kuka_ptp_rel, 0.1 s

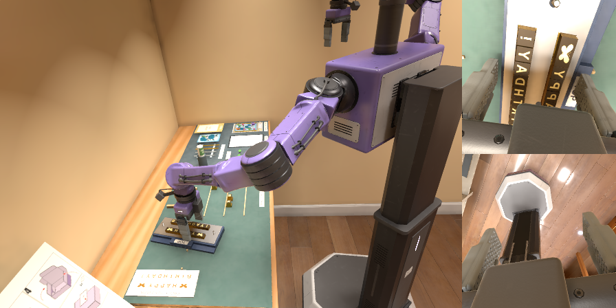R joints 152 50 65 110 -1 -127 101, 377 -195 498, 0 0 -100, 0 -100 0, 94. L joints 109 115 50 97 54 81 2, 269 621 53, -1 2 -100, -62 79 2, 88. Torso joints 827. Base. Camera -430 838 729, 75 -43 -50, -55 -83 -11

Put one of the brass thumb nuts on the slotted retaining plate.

R: PTP_REL {A1 -0.14, A2 -0.18, A3 0.02, A4 -0.17, A5 -0.06, A6 0.06, A7 -0.07}
L: PTP_REL {A1 0.85, A2 -1.03, A3 -0.44, A4 -0.25, A5 -0.07, A6 0.55, A7 3.02}
